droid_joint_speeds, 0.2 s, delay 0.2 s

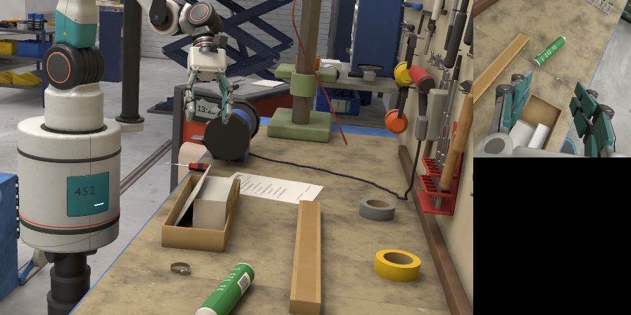R joints -26 4 132 -35 67 -122, 551 110 1227, 59 -30 -75, -42 -91 3, 70. Torso joints 252. Camera 1721 -678 1514, -77 58 -27, 58 81 7

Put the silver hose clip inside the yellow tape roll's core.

[0.43, 0.35, 0.25, 0.28, -0.19, -0.41, 0.42, 0.000]
